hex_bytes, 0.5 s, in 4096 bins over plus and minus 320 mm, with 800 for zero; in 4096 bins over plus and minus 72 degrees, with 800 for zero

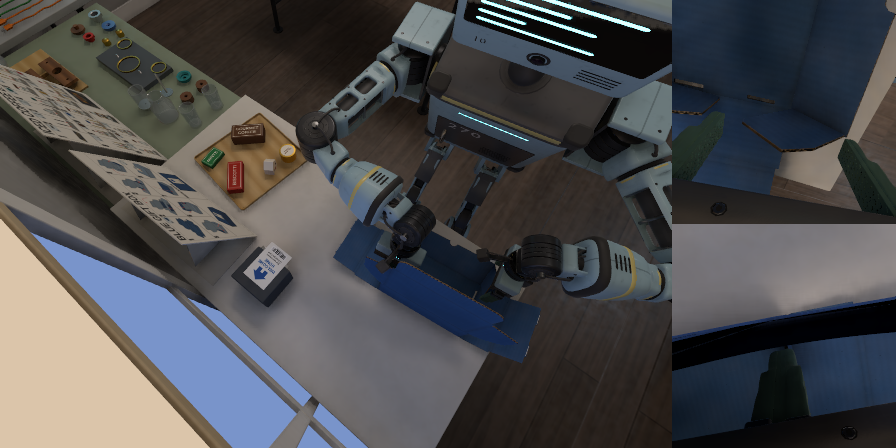R 133 831 223, -13 97 -22, -87 -1 50, 0. L 400 827 195, -2 100 0, 53 1 85, 100. Base. Camera 915, -1 92 40, 100 1 0

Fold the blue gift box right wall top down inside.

800800800800800800FF88047917FC8027F280051A800800800
